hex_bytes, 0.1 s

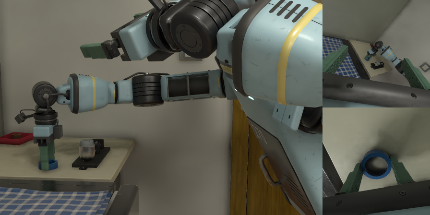R -339 382 1291, 1 100 2, 2 -2 100, 56. L -75 1 748, -64 7 77, 68 -42 60, 110. Base. Camera 1248, 0 16 99, 100 0 0

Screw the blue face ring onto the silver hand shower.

80580278A800800800947800800800800800800000800800800
